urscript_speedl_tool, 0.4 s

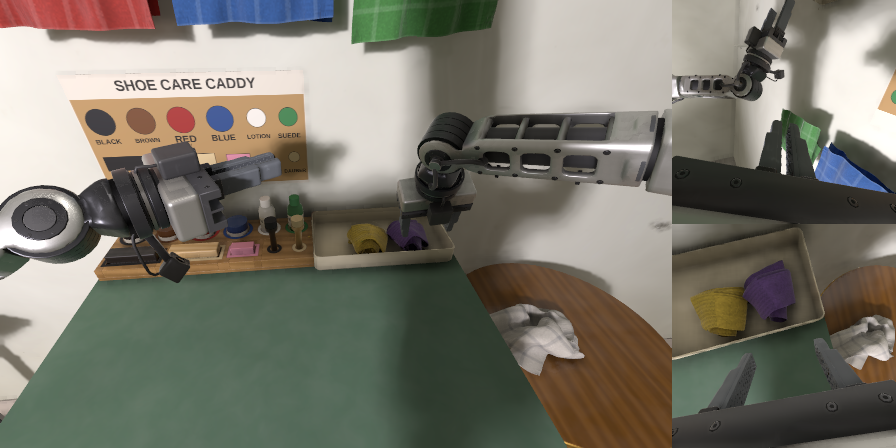R 167 355 480, 11 92 37, 99 -13 4, 70. L -82 172 354, 81 0 58, -58 -6 81, 7. Base. Head -8 36. Camera 1266, 0 59 81, 100 0 0

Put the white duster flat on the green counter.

speedl(in_tool([-0.026, 0.009, -0.027, 0.09, 0.04, 0.01]), a=5) # right
rq_move(94) # right
speedl(in_tool([0.000, 0.000, 0.000, 0.00, 0.00, 0.00]), a=5) # left
rq_move(235) # left
set_base([0.000, 0.000, 0.000])
set_head([0.00, 0.00])
